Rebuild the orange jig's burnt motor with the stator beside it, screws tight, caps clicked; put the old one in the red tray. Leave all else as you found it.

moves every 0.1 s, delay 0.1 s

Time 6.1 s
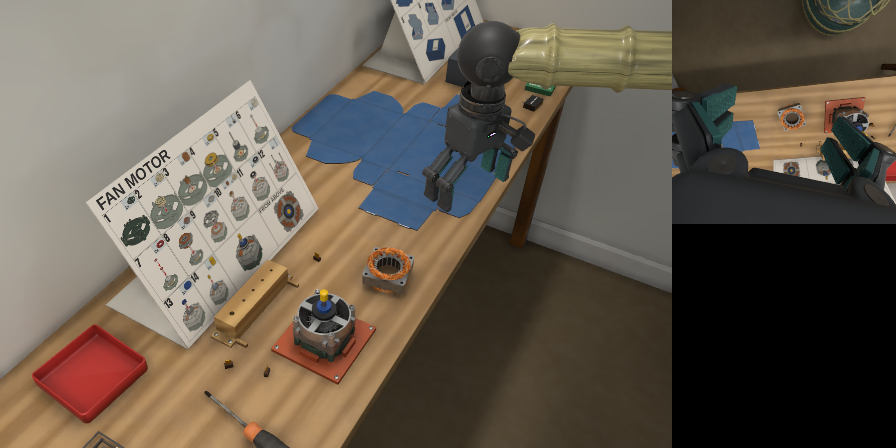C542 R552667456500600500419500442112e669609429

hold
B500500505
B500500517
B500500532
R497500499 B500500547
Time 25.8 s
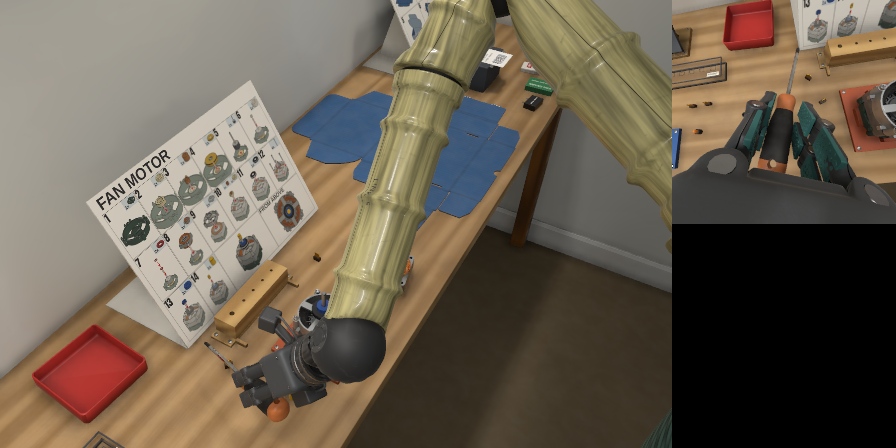C542 R472700393447580527578534552032e559580458

R494485532472516507500
R493484534470517506500
R493483535469517505500
R494483535469517503500
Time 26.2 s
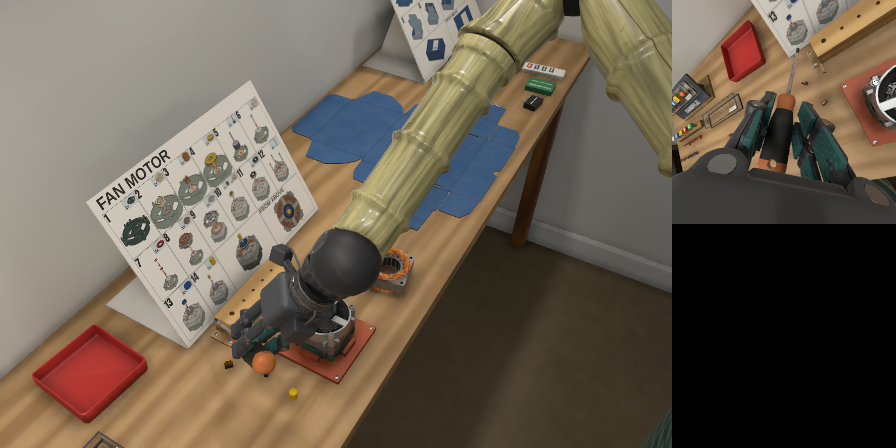C542 R470693407443582506582556512032e588587470

R494484534469517501500e545510509
R493484533469517500500e539515508
R493484532471516499500e536526509
R494484532472515498500e529528507
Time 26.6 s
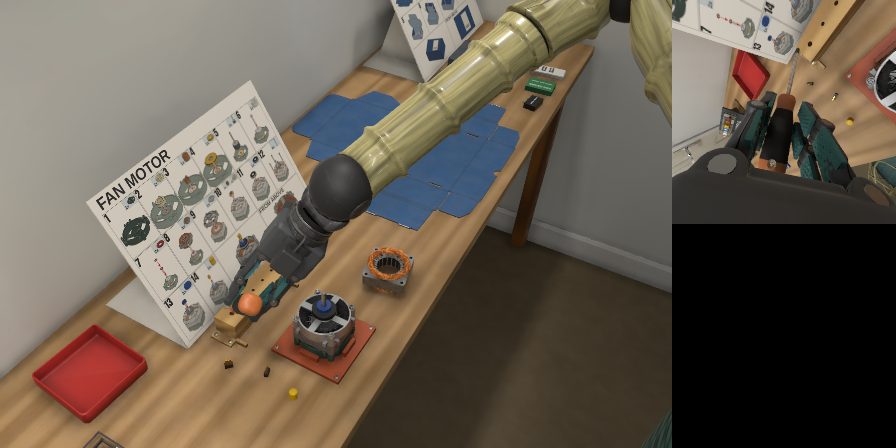C542 R467686422441579483578552466032e605594473

R495486531472514497500e523526505
R494485530473513496500e520527505
R494488530472513494500e513528504
R494493531470513493500
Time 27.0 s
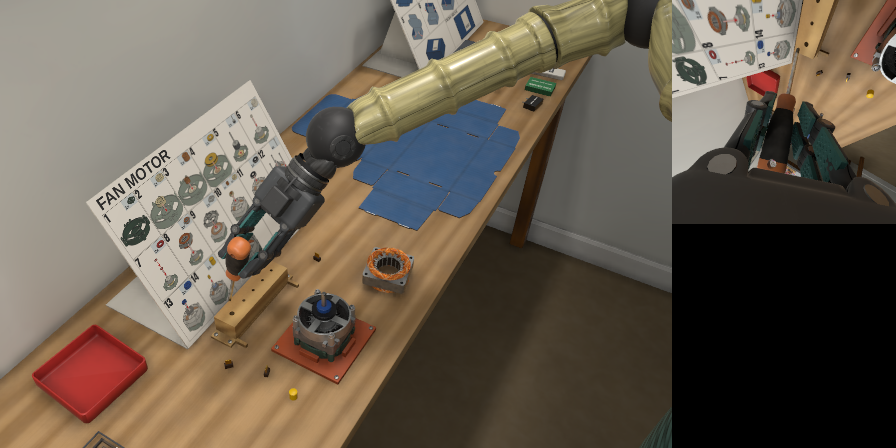C542 R465680435440571464570526433032e614605475

R495505524477510495500
R497516513487505497500
R499516503495502499500
hold
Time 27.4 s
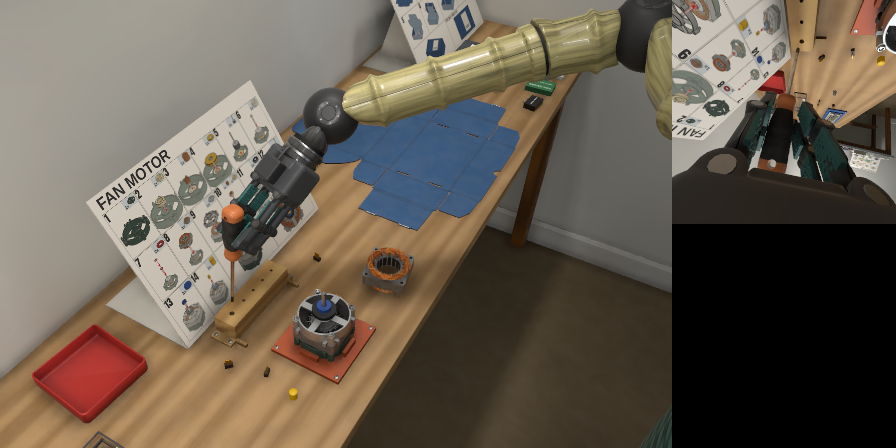C542 R463684444439563452562500422032e614613476

hold
hold
R500504497500501500500
R499508496499502500500
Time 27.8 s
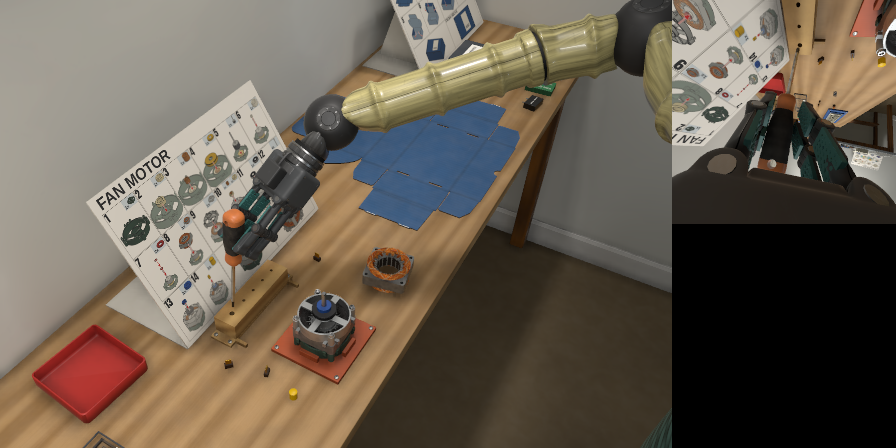C542 R463684444439563452561500421032e614613476

R499511496499502500500
R500513497
R499514498
R499514499
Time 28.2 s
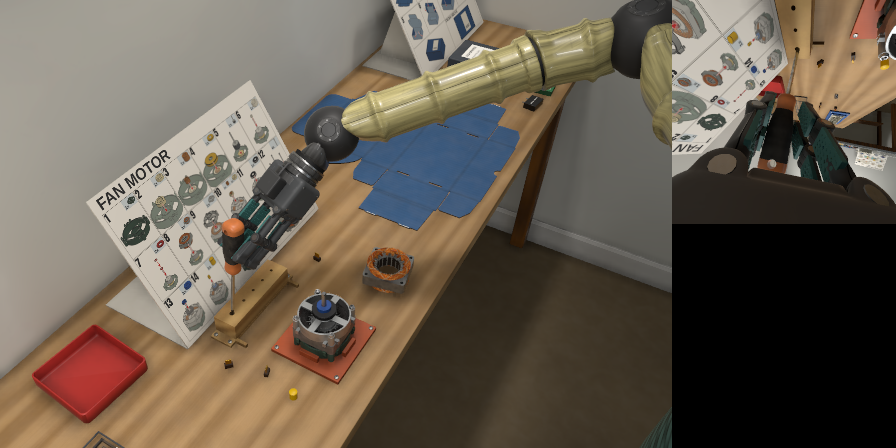C542 R463690443438563453560499420032e612615476

R499513499
R499512498
R499507498
hold
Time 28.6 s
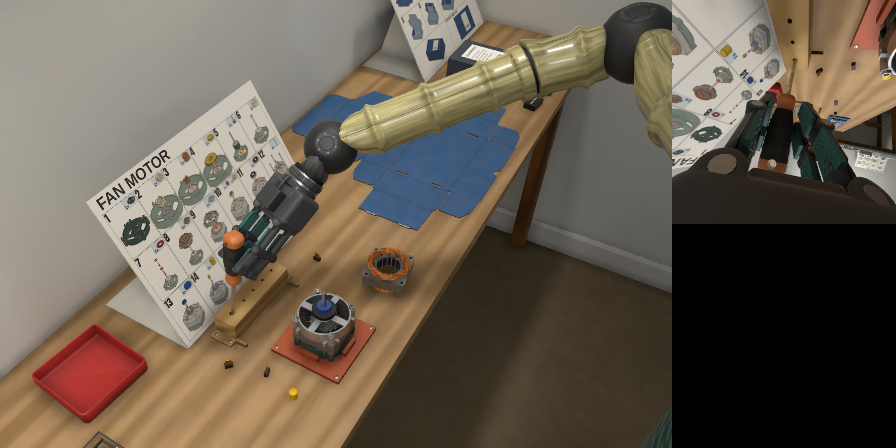C542 R463695443438563453560499420032e611616476

R500500499
hold
R500500499500500500540
hold
hold
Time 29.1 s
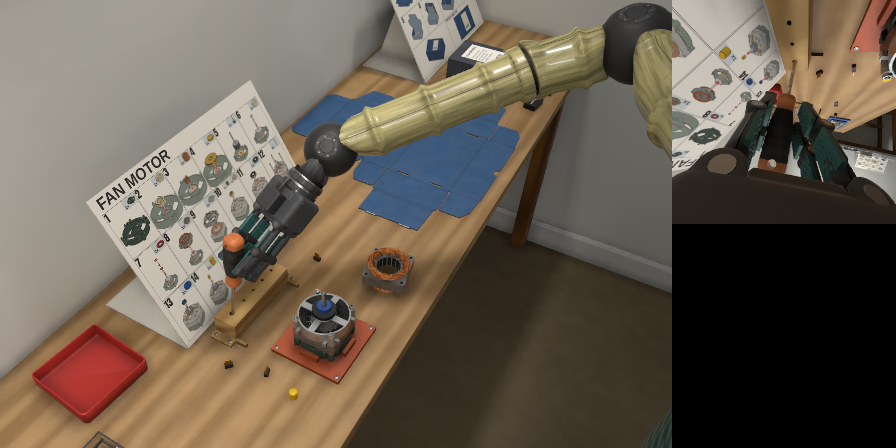C542 R463695443438563454560500420037e611616476

hold
hold
hold
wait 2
R500500500500501499500
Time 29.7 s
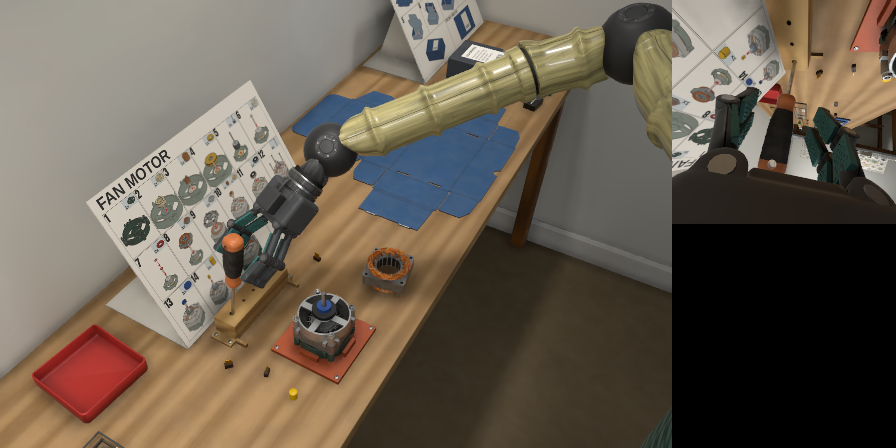C542 R463695443438563453560500420072e611616476

R499499499500504496500
R499497497500508492500e493481499
R498496496500513488500e486470497
R498496496501516485500e481460495
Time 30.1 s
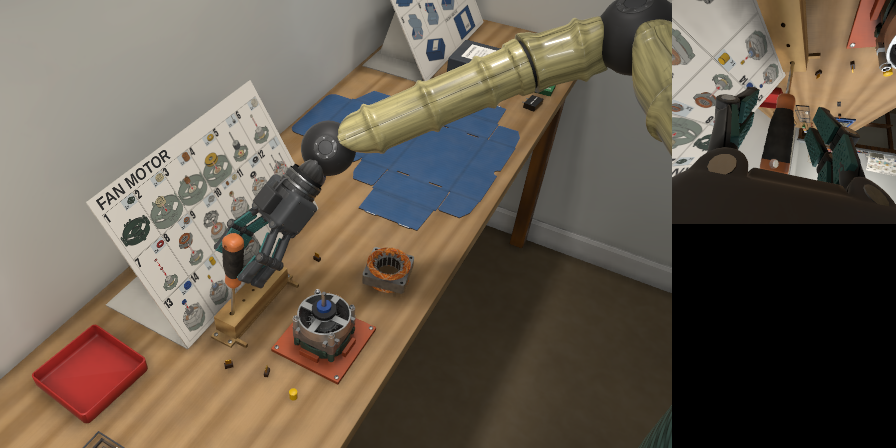C542 R462695442440569460549493413072e607609476

R498496497500518484500e474450491
R498495497500521483500e467441486
R498495497499523482500e461438480
R498494496498525482500e456438474
